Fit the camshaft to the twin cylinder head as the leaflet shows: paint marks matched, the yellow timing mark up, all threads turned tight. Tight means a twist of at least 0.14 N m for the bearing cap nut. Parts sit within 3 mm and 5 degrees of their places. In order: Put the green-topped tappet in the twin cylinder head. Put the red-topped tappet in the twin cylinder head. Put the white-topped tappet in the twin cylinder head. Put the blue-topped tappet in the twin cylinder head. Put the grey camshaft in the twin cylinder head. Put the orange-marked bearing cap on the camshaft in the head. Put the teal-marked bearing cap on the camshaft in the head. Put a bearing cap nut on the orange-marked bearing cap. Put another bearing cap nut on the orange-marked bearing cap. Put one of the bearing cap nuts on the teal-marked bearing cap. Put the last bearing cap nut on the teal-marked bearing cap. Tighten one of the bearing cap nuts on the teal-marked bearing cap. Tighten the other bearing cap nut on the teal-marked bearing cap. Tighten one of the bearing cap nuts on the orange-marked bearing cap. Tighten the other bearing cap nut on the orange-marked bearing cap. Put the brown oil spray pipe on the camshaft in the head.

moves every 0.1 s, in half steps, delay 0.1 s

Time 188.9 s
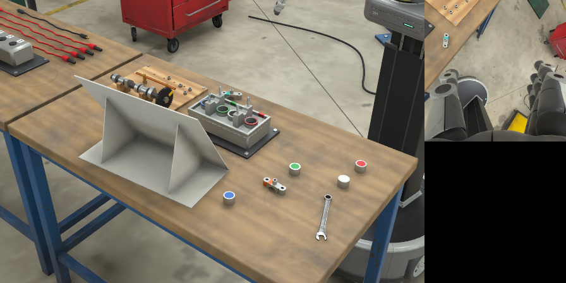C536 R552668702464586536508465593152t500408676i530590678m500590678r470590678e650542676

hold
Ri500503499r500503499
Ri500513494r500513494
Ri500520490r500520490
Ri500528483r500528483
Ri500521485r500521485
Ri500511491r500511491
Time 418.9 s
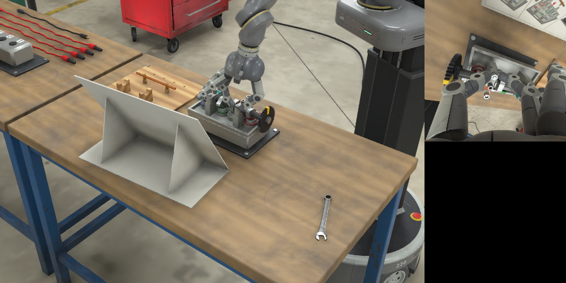C536 R515718600486599505407485534013t500479675i530618663m500516678r470617663e569568628

Rt500501500i500501499m500495498r500502498
Rt500509497i500497503m500483492r500495504
Rt500516494i500493506m500473486r500493506
Rt500518492i500493506m500471484r500492506
Rt500517493i500492506m500470484r500492506
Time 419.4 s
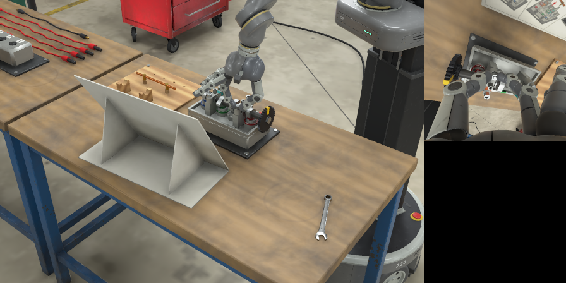C536 R515718600486599505407485534008t500482674i530621660m500513677r470620660e569568628

Ri500492506r500492506
Ri500492506r500492505
Ri500492505r500492505
Ri500493505r500492505
R500500500500502500500r500492505
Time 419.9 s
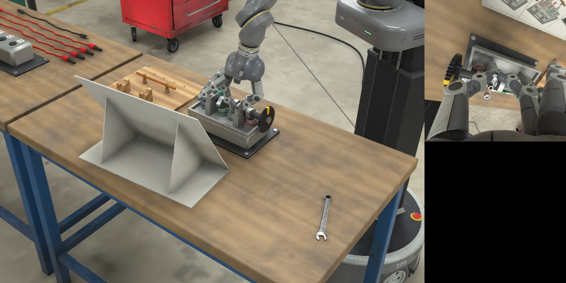C536 R515718600486599505407485534007t500483674i530609669m500513677r470608669e569568628

R500500500500508500500i500496502r500492504
R500502500500514500500i500501499r500492504
R500502500500520500500t500511496i500501499m500476489r500493503
R500500500502526501500t500512495i500498501m500475488e502504490
R500500500502530501500t500514494m500472486
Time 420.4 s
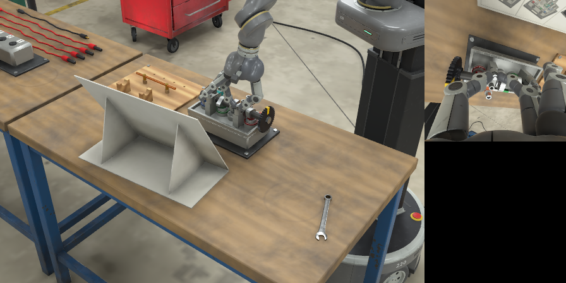C536 R515718600487599506411485543007t500483674i530606671m500513677r470596675e570568627

R500502500499530502500t500516493i500496502m500469484
R500502500499530502500i500497501
R500500500500530500500i500497501
R500502500500530500500i500497501
R501502498500530500500i500496502
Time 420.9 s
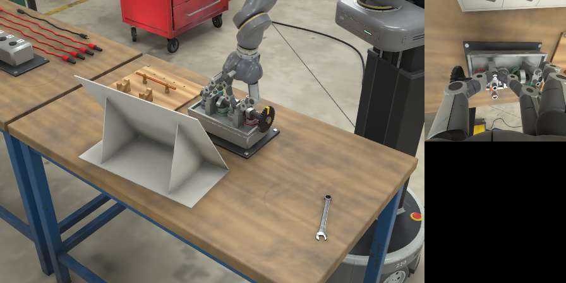C536 R515718600489599510427485566007t500483674i530600674m500513678r470594676e570569624

R501500498500530500500i500496502
R500500500502530501500
R502502501502526501500
R502502501500518500500
R504500502500512500500
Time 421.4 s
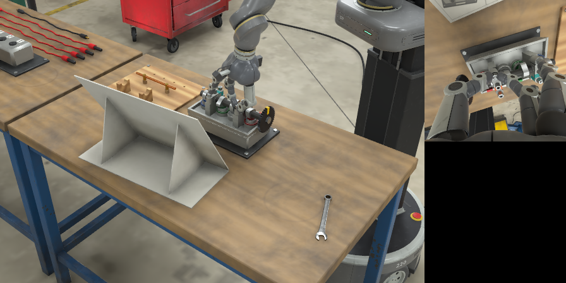C536 R514718600492599513447484584007t500483674i530596676m500513678r470594676e571570620

R504500502500508500500
hold
hold
R500500500
hold
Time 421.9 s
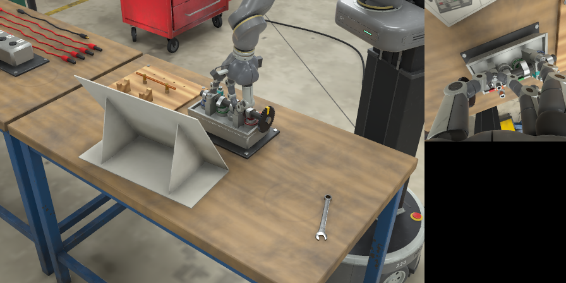C536 R514718600492599513453485587007t500483674i530595676m500513678r470594676e571571620

hold
hold
hold
Rt500510496m500480491
Rt500502499m500495498
Rt500499500m500501500
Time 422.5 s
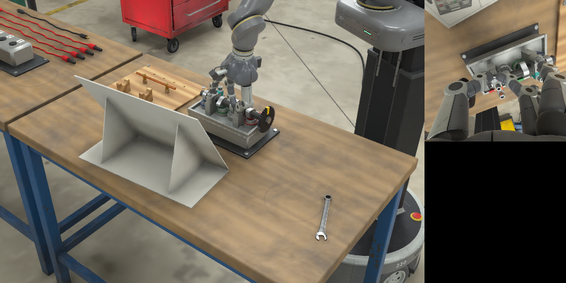C536 R514718600492599513453485587005t500483674i530595676m500511677r470594676e571571620

R506500502t500497500m500502500
Rt500497500m500502499
Rm500501499
Rt500498500
hold
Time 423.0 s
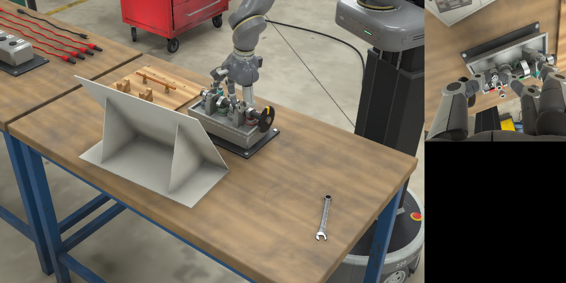C536 R514718600492599513453485587013t500480674i530595676m500516678r470594676e571571620

hold
Rt500502500m500499500
Rt500503500
Rm500498500
Rt500502500
R500500500500496500500t500500499m500500499
R504500502500484500500
R505500504500472500500m500501499
R505500504500468500500
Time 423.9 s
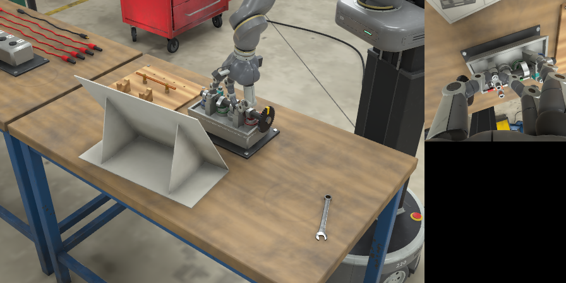C536 R515718600491599513445485582013t500480674i530595676m500517677r470594676e571570620

R504500502500468500500
R502500501500468500500
R501500503500468500500t500500501
R501500503500468500500
R502500501500472500500
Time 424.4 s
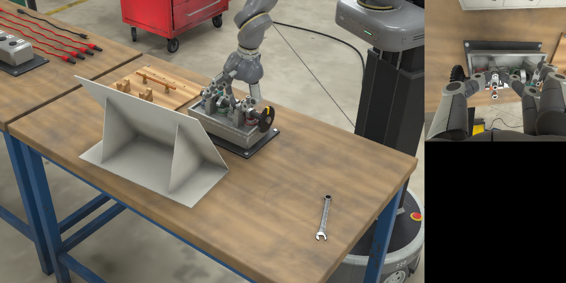C536 R515718601488599509422484561014t500480674i530595676m500517677r470594676e571569624

hold
R501500503500496500500
Rt500495502i500514492m500501501r500516491
Ri500529481m500497501r500530481
Rt500496502i500527482
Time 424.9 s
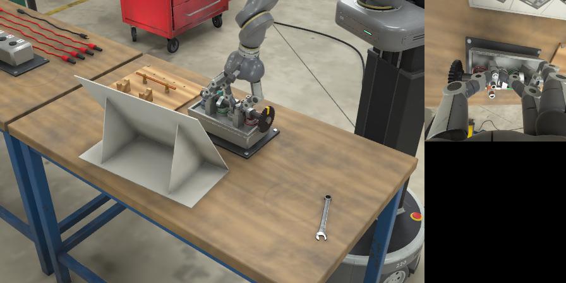C536 R515718601487599508416484553014t500481674i530602673m500518678r470602672e571568626

Rm500496500
Rm500495500
Rt500499501m500497499
Rt500507498i500498502m500486494r500496503
Rt500515494i500494505m500475487r500493506
Rt500518492i500491508m500470484r500492506
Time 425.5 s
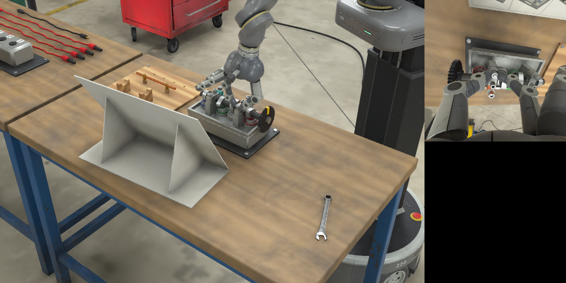C536 R515718601487599508417484553010t500481675i530624657m500514678r470623658e571568626

Ri500492507r500492506
Rt500517493i500492506m500470484r500492506
Ri500492506r500492505
Rr500492505
Rt500516493r500492505
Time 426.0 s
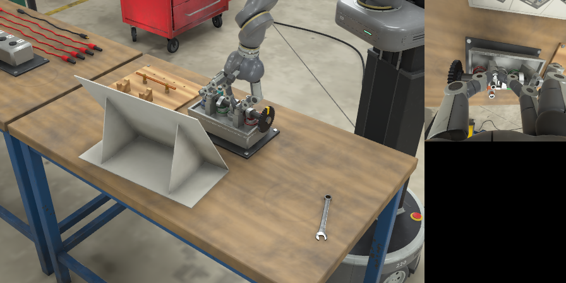C536 R515718601487599508417485553007t500483674i530610669m500513677r470611667e571568626

R501500498500504500500i500499500r500492505
R501500498500510500500r500492504
R501500498500518500500r500492504
R501500498500524500500i500495503r500494503
R501500498500528500500i500493504r500496502
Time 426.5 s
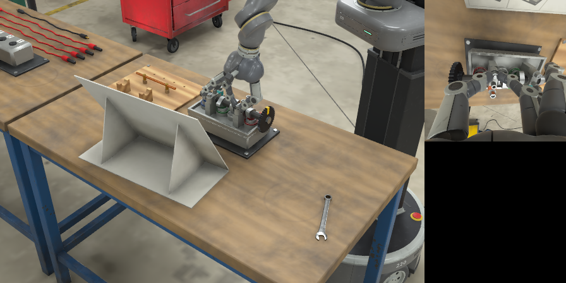C536 R515718601488599509421485559007t500483674i530607670m500513677r470599674e571568625

R501500498500530500500
R501502498500530500500
R501502498500530500500i500497501
R499500497500530500500
R497500497500526500500i500497501
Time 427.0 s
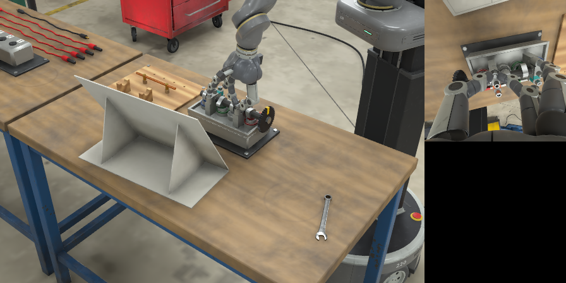C536 R516718601491599512440485579007t500483674i530600674m500513677r470595676e572570621

R497502497500520500500i500496501
R499502497500514500500
R499502497500510500500
hold
hold
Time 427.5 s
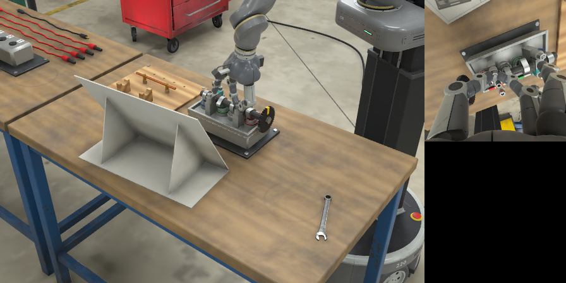C536 R516718601493599514453484587008t500483674i530594676m500514678r470595676e572570619

R500500500500500500500
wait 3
Rt500512495m500476488
Rt500504499m500492497
Rt500499500m500501500
Rt500498500m500502500
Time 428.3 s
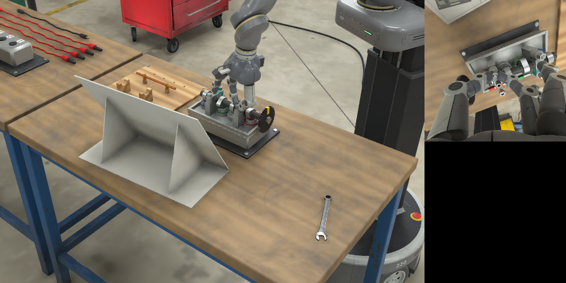C536 R516718601492599514453484587008t500483674i530594676m500514678r470595676e573570619

Rt500497500m500503500
hold
Rt500498500i500502499m500502500r500502499
Rt500498500
hold
hold
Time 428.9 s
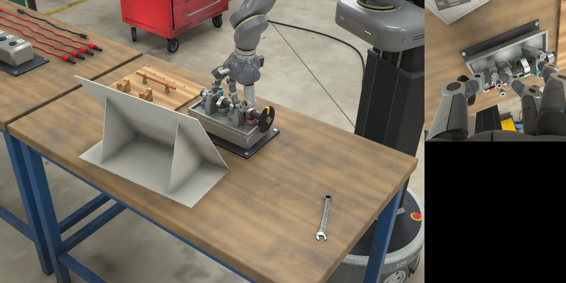C536 R515718601493599514453484587017t500479674i530596675m500519678r470596675e572570619

Rt500500501i500513494m500502500r500514493
R500500500i500516491r500520488
Rt500500501i500519488r500519488
Rt500499501i500515489r500514490
R500500500500496500500t500497501i500512491m500502500r500509493
R500500500500486500500t500497500i500507495r500505495
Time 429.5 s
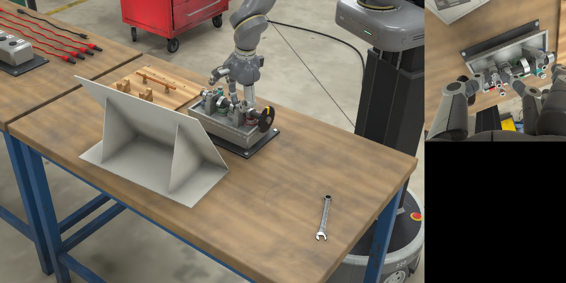C536 R515718601493599514453484587019t500478676i530618662m500520678r470620661e572570619

R498500499500476500500i500504497r500502498
R498500499500470500500t500499500i500502498r500505496
R500500500500470500500r500503497
R500500500500470500500r500504496
R500500500500470500500
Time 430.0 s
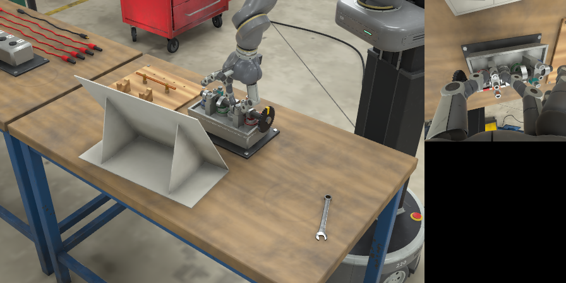C536 R515718600489599512433484573023t500475676i530624657m500522678r470623659e572570621

R500500500498470499500
R500500500498470499500
R499500502500470500500
R500500504500476500500
R502500505500488500500
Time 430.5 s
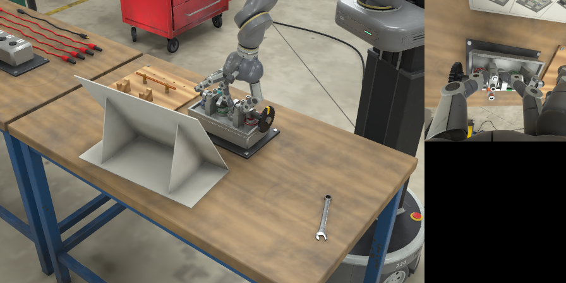C536 R515718599486599507415485550024t500475676i530624657m500522678r470625657e571568625

hold
hold
R504502506503506499500t500502500m500499500
R504502506503510499500t500505498i500499502m500492497r500498502
R502502505t500511496i500496504m500482493r500494505
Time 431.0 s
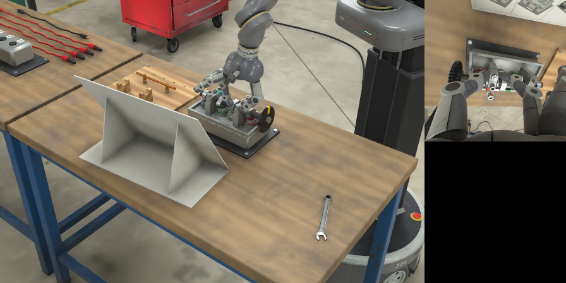C536 R515718600486599507415485550023t500476676i530624657m500522678r470625657e571568625

Rt500517493i500493506m500474489r500493506
R500500504500502500500i500493506m500480491r500492506
Rt500509497i500492506m500485494r500492506
R502500501500502500500t500505499i500495504m500492498r500495503
R502500501500516500500t500501500i500501499m500497499r500502499
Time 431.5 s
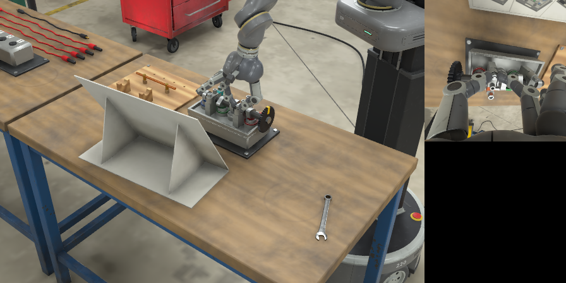C536 R515718600487599508416485552008t500482674i530615665m500513676r470614665e571568625

R502502501500528500500t500499500i500505496m500500499r500505496
R502502501501520498500m500500499
hold
Rt500499500
hold
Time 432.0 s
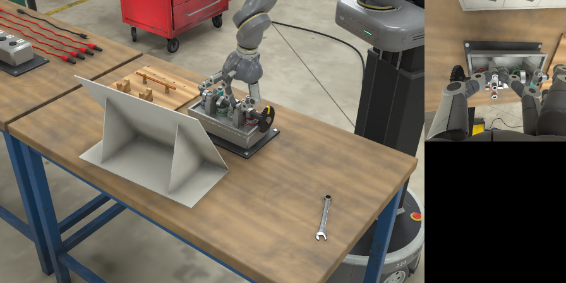C536 R515718600489599510424485563011t500481674i530619662m500515676r470618662e571569623

hold
Rt500497500m500500499
hold
Rm500501500
Rt500500499
Rt500502500
hold
Rt500501500
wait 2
Rt500500502i500506495m500500502r500506495
hold
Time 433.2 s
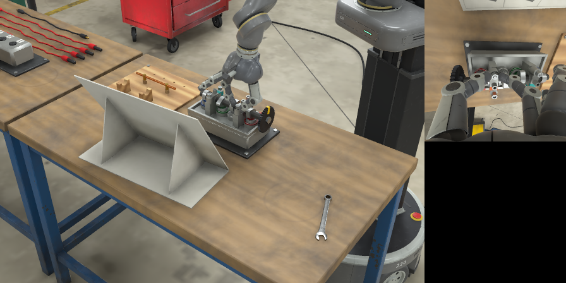C536 R515718600489599510424485563014t500480674i530619662m500516676r470618662e571569623

Rt500501502m500499502
Rt500497501i500501499m500497501
Rm500496500
Rm500495500
Rt500504499i500499500m500496498r500500501
Rt500512496i500495504m500485493r500497503
